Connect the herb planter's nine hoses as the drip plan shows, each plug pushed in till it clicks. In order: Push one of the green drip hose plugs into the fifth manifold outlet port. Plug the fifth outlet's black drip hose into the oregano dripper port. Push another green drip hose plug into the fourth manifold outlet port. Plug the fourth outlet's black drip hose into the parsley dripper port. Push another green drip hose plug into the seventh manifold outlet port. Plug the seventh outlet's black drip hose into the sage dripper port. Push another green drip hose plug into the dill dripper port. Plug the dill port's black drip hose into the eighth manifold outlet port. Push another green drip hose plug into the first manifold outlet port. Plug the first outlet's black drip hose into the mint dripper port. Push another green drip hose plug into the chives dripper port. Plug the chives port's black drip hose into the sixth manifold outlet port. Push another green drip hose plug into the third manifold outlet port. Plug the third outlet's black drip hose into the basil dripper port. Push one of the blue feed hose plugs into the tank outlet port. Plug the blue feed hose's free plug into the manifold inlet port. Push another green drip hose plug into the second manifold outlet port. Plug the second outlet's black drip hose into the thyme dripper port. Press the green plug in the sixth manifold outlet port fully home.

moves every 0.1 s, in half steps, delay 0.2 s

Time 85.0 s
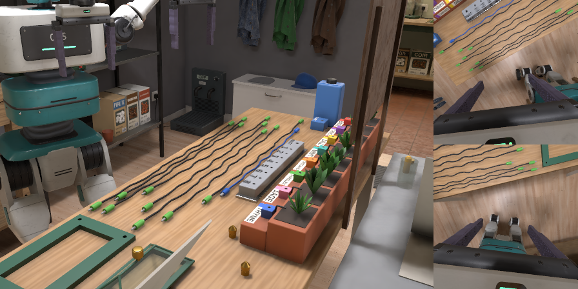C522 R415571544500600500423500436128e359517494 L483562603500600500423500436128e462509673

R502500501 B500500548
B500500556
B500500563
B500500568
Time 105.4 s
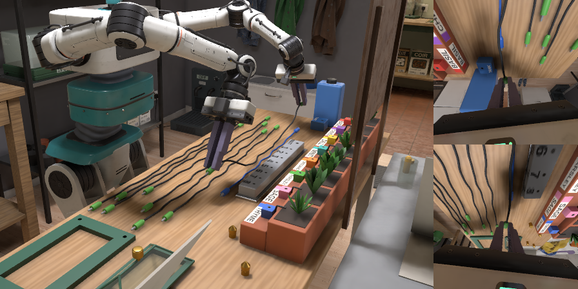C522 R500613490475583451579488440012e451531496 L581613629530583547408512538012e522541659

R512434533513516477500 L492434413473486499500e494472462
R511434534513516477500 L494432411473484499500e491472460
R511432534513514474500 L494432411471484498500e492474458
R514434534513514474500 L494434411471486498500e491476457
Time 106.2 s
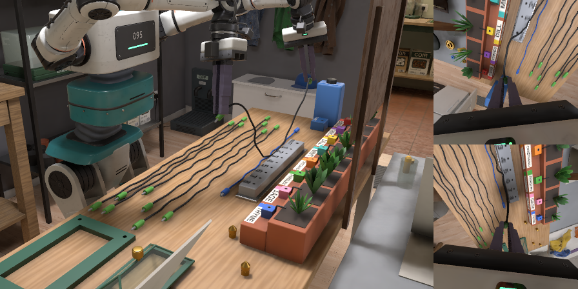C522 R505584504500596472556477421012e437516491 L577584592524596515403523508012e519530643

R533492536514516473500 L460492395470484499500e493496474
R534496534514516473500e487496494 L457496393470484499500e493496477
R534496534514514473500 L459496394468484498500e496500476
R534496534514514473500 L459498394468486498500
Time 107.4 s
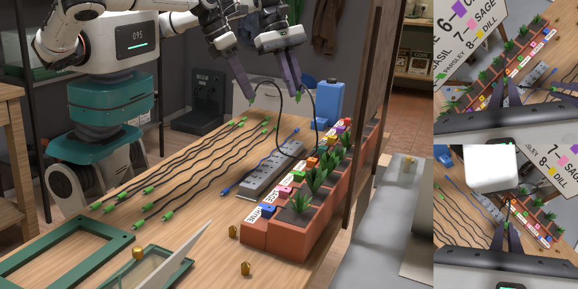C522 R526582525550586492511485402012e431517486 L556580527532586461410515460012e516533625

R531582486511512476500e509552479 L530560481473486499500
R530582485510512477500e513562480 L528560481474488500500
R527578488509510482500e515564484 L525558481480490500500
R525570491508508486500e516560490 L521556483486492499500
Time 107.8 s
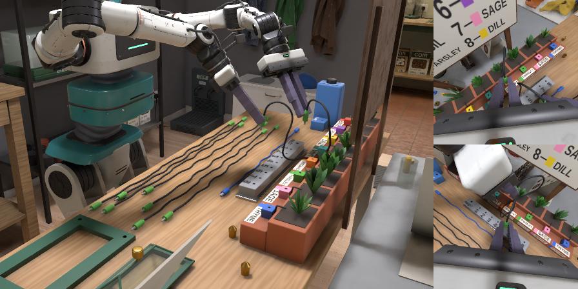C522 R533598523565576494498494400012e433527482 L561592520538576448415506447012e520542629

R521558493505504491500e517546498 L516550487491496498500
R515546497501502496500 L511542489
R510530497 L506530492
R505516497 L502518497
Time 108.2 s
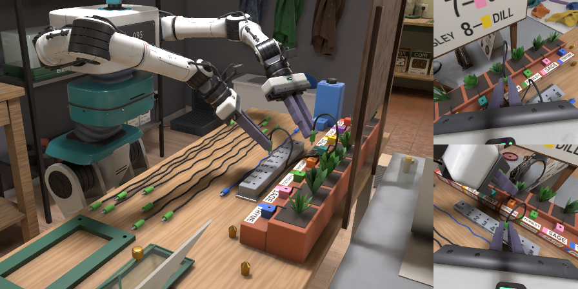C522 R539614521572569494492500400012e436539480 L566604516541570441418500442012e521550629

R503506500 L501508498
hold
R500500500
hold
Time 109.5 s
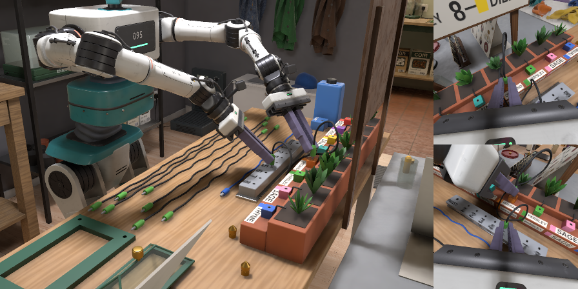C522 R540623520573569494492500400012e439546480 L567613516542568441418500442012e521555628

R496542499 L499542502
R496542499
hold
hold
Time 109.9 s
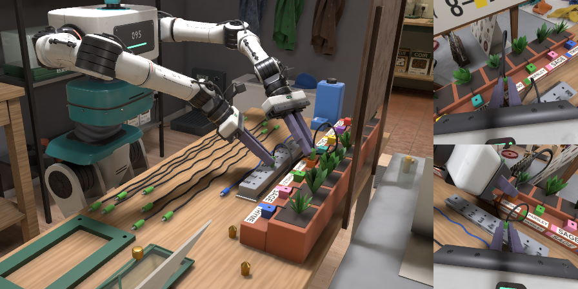C522 R541624520573568494492500400012e440548480 L567616516543568441418501442012e520557627

R496512499501500508500
R497486500502500504500e494478498
R500480500502498501500e494474501
R503486500e499486502
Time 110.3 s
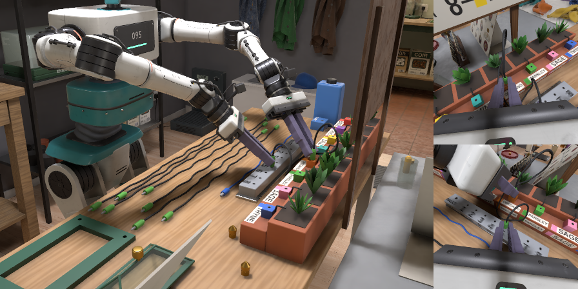C522 R540624521573569494492500400012e440548480 L567616516542568441418500442012e520557627

R512500497500500500500
R521502496
R511504509
R495502516
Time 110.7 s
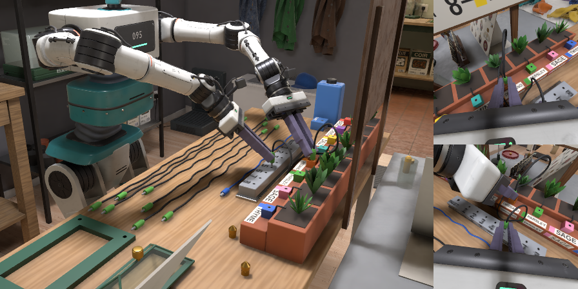C522 R541621520572569494492500400012e439545481 L567616515542569441418500442012e520556627

R483502509
R478504495
R486504482
R498504473
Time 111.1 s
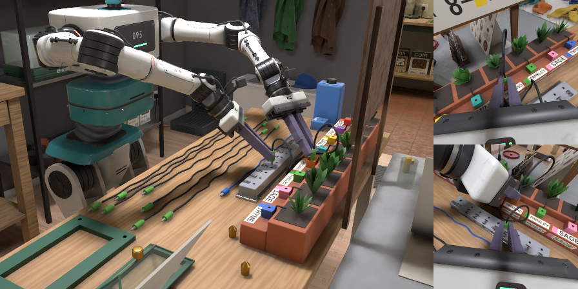C522 R540621523572569494492500400012e440545481 L567616515542569441418500442012e520556627

R513502477
R524502486
R527502501e519492515
R520502513
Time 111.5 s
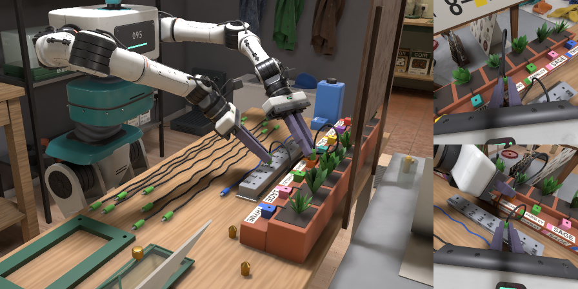C522 R539622519572569494492500400012e437545479 L567616515542569441418500442012e520556627

R501500511
R488498503
R490496497
R498496499
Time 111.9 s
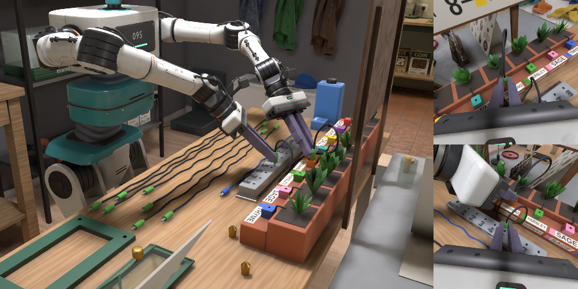C522 R542621521572569494492500400012e440544481 L567616515542569441418500442012e520556627

hold
hold
hold
hold
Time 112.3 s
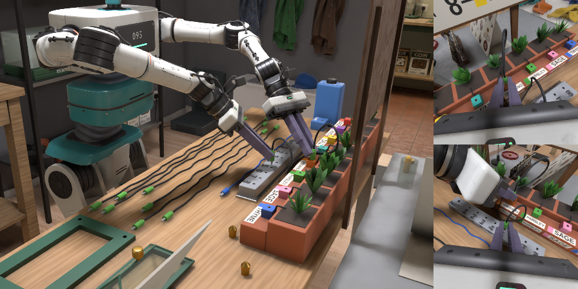C522 R540620521572569494492500400012e439544480 L567616515542569441418500442012e520556627

hold
hold
hold
R505506497
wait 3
R504508498500500503500
R504512498499500504500
R504514498500500503500
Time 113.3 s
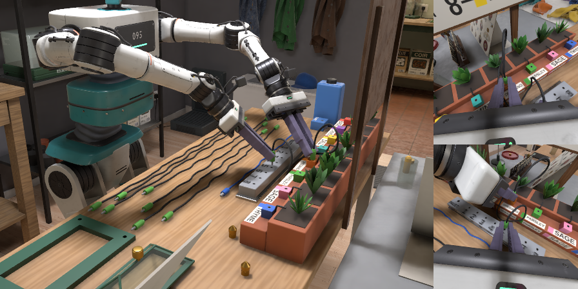C522 R540620520572569494492500400012e439544480 L567616515542569441418500442012e520556627

R501520498
R501526498500500503500
R502532497501500506500
R500542497501500508500
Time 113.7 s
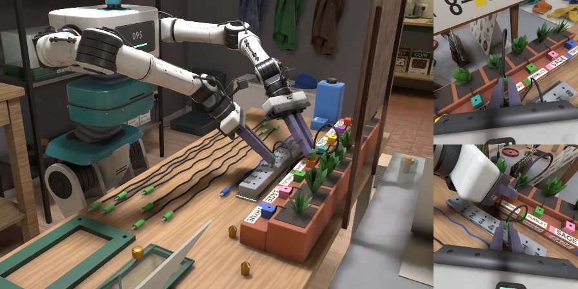C522 R541623521571570494492500400012e440545481 L567616515542569441418500442012e520556627

R497548498
R497550498503502510500
hold
hold
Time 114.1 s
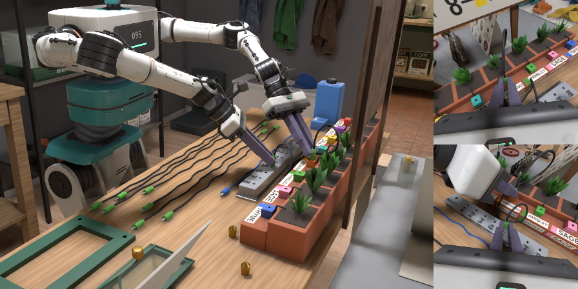C522 R541624520572569494492500400012e440547481 L567616516542568441418500442012e520557627

R494528498501500508500e505498504
R497510498501500506500e500486503
R497498498
R497488498500500503500
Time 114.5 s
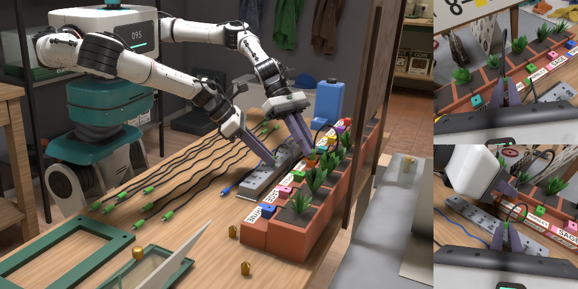C522 R541624520572569494492500400012e440547481 L567616516542568441418500442012e520557627

R498482499
R500488497
R504496498
hold
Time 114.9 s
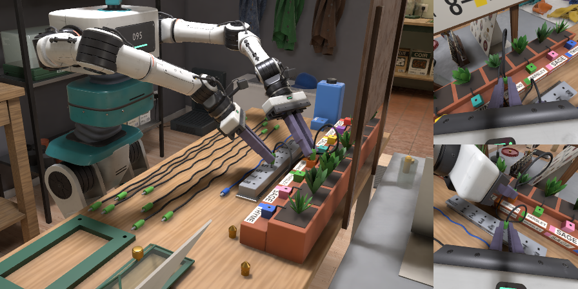C522 R541622520571570494492500400012e440544481 L567616516542569441418500442012e520557627

hold
hold
hold
R501506498499500489500
R501506498499500479500
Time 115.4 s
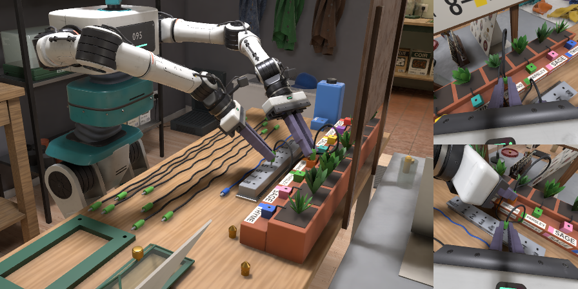C522 R541621520571570494492500400012e440543481 L567616515542569441418500442012e520557627

R503504500501500483500
R503504500
R503512500
R501520498
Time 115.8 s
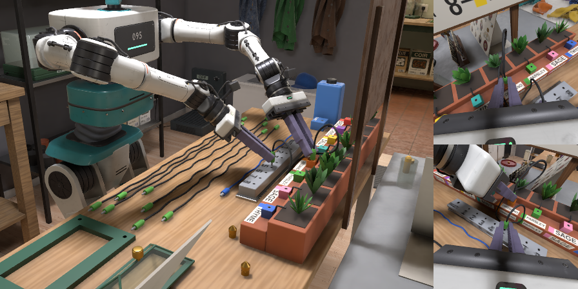C522 R541621520578562494491500400012e437549479 L567616515542569441418500442012e520557627

R501526498500498503500
R503530500
R501540498501500506500
R501546498501500508500e515504510
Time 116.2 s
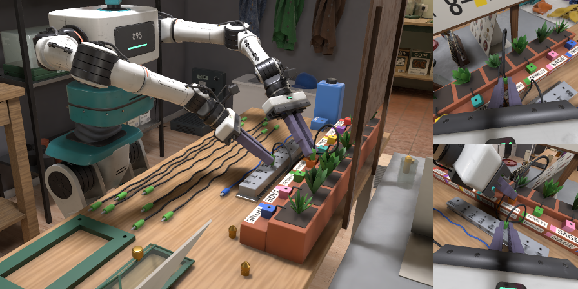C522 R540624520578562494492500400012e437551478 L567616515542569441418500442012e520557627

R501544498503500510500e513502510
hold
hold
hold
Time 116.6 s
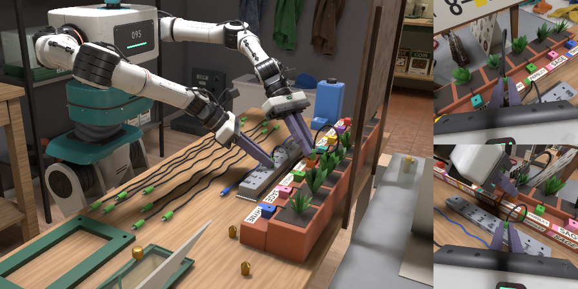C522 R541626520578562494492500400012e438552479 L567616516542568441418501442012e520556626

R501520498501500506500 L499516502503500502500
R501508498500500500510 L499504502500500500510
R501506498500500500508 L499500502500500500509
hold
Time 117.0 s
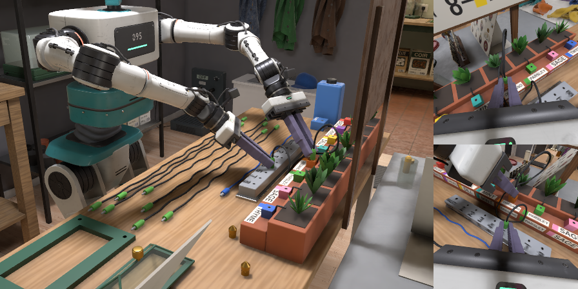C522 R541626520578562494492500400012e438552479 L567616516543568441418501442012e520557627

hold
hold
R503502500
R500500500
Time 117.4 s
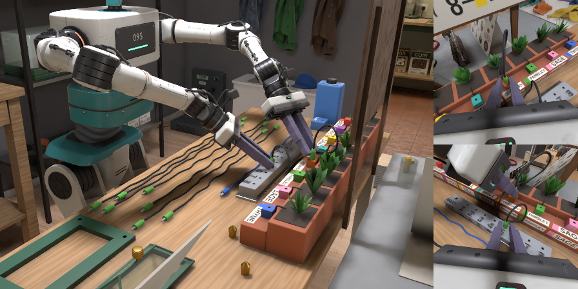C522 R541626520579562494492500400020e438553479 L567616516543568441418501442021e521557628

R494496501 L498494503
R487488500 L493486509
R473474502 L487472520e506474528
R459460503 L479458530e508464535
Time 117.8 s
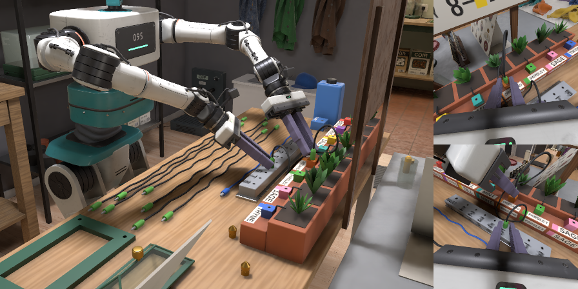C522 R540625520578562494492500400020e437552478 L566614517543568441418501442021e521556629

R451450504 L475446539
R448446505499500502500 L471442541502502501500
R452438506498498506500e461450487 L473438537506504502500
R459430506495494509500e469430501 L478438531512506501500
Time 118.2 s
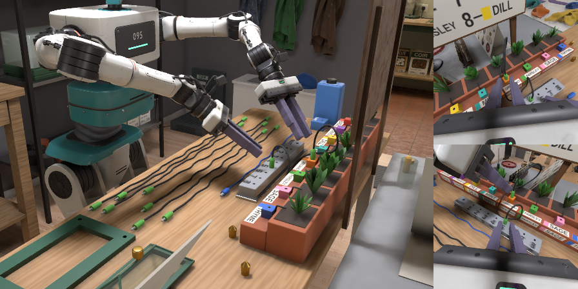C522 R531616521578562494492500400020e431547475 L561605523543568440418501442021e522550636

R471420505492492517500e474416510 L483438522517508501500
R480412502489488524500e480410522 L486438514524512501500
R488404503485486529500 L488436509529514502500
R489404504485484529500 L489436507532514502500
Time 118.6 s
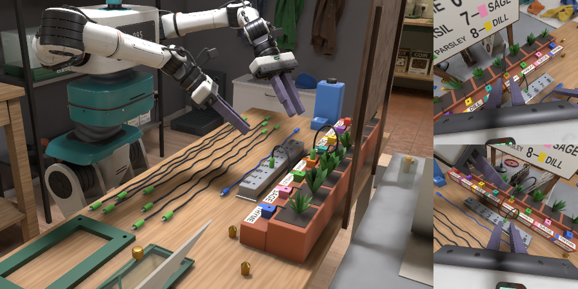C522 R523600522573569494497495400020e424533474 L557591529539574445416506447021e522540641

R484414500485484529500 L492446517532516502500
R479430491484484530500 L493456528532516502500
R472456478484484530500 L496474548532516502500
R464480464485484529500 L498490567532516502500
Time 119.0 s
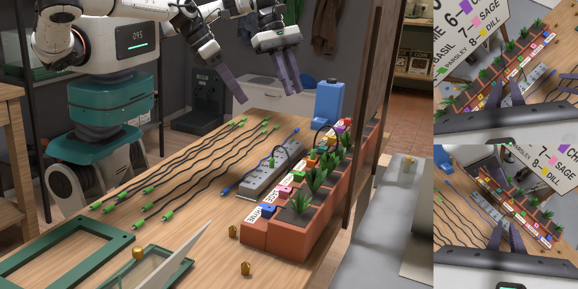C522 R519580522557582493511484402020e421517481 L554578532532586460410515460021e518531633

R457500451485484529500 L500506584533516500500e498484522
R455512444485484529500e492500497 L501514592533516500500e501486531
R453516440484484530500e494498498 L501518595532514502500e504492534
R453516440484484530500e497500498 L501516595532514502500e504494534
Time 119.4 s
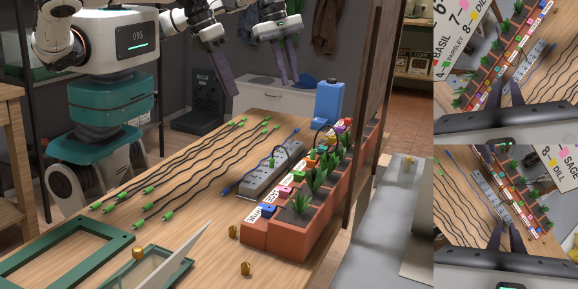C522 R511577513539591489528477407020e420515482 L554576548527594478405522476021e516527634

R453516440484486530500e498504496 L501516595532516502500e504496534
R451516439484486530500e500502497 L501516595532516502500e502496532
R453516440484484530500e498502499 L503514596532514502500e501496531
R452514442483484528500e500502500 L503514596534514502500e501498531
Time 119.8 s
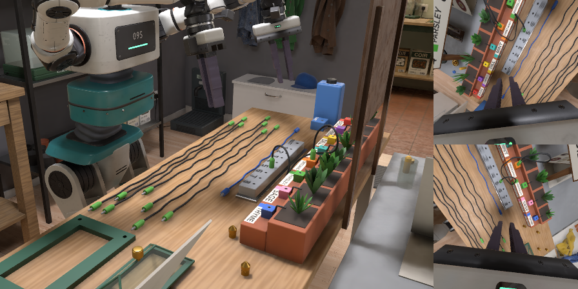C522 R501580500519596481544474414020e419515481 L554580569524597497403524493021e517525642

R453518443483484528500e503502500 L501518592534516502500e501500528
R458524447484484530500 L500526587532516502500e503502525
R466540456484486530500 L500542571532516502500
R473558466483486528500 L499558556532514502500
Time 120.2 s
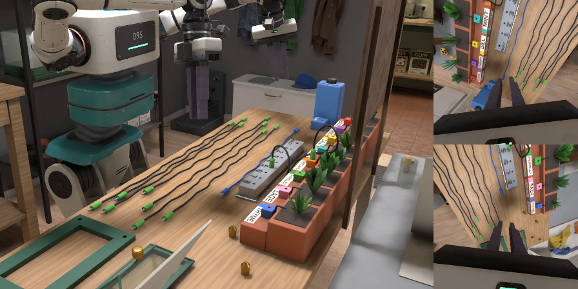C522 R490584487501596471560476424020e419516481 L554583590524595518403523511021e518525649

R479578475483484528500 L499576540532514502500
R484588482485484529500 L499588530532516502500
R486592486485486529500e557532515 L497594526530516501500e510536465
R487592487485486526500e559534519 L497592523530514501500e508536461
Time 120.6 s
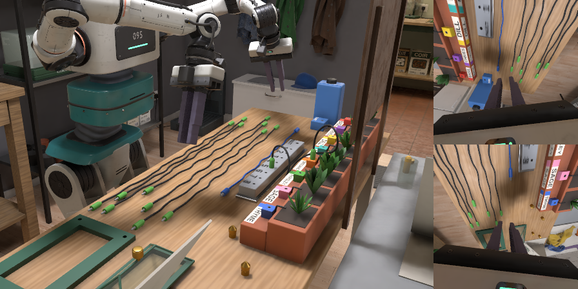C522 R484600479483589457575484436020e428522482 L554600602526588539405516529021e520531649

R489588489485484526500e558544517 L497586523529514502500e507542459
R489582489487484526500e553562511 L498580522529514502500e504544460
R489568491487486523500e543560511 L499568517524514501500e503540461
R491554493490490520500 L497554513520512500500
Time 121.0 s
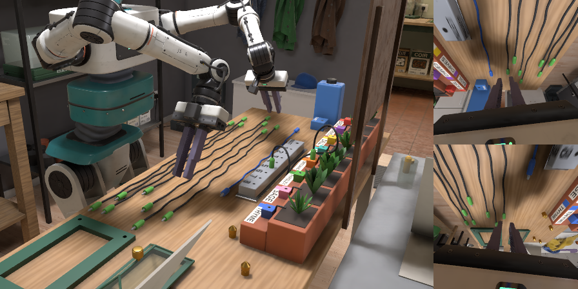C522 R482618477472579446583492445020e438528485 L553617607530579553409507540021e522538642

R494536495492492514500 L498536509514508501500
R498522499495494506500 L499522507510506500500
L500510503
R500502500500500500500
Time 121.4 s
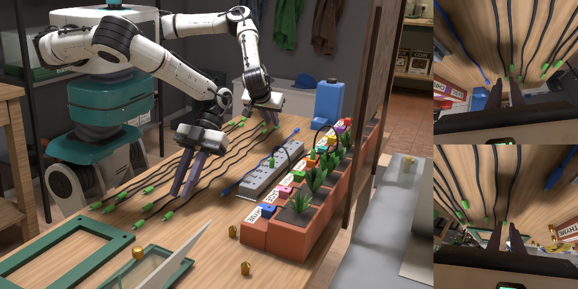C522 R480629475466571438588500452020e447539489 L553628610534571562412500548021e522546634

hold
hold
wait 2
R497498500
hold
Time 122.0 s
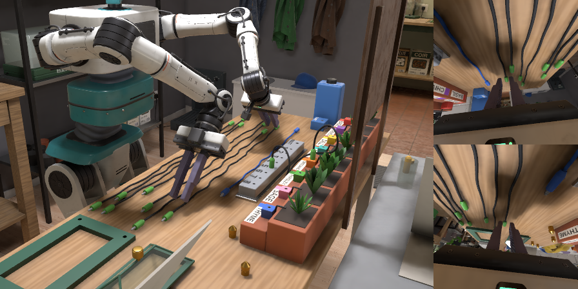C522 R480629475466571438588500452020e447540489 L553629610534571562412500548021e522546634

R499498502
hold
hold
R491504488 L507506513500498500500
R486510476502500501500 L515510527
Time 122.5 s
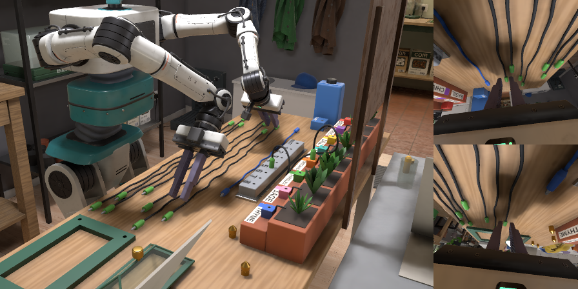C522 R480629476466571438588500452020e447539488 L553629610534571562412500548021e522546634

R484514472e482512481 L518512532
R484514472e480522477 L516514531
R484518475e480520480 L513518526
R489520479 L511520519
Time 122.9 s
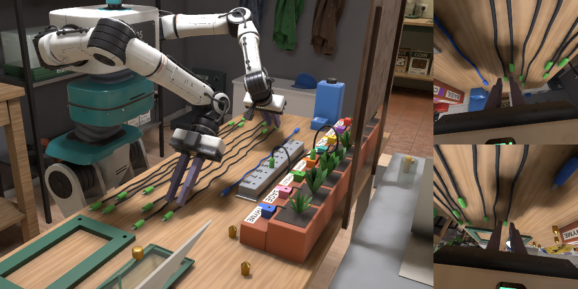C522 R477630472466571438588500452020e444541486 L555630614534571562412500548021e522547638

R494516485 L509516515
R496508492 L505508509
R497504498 L500504503
hold
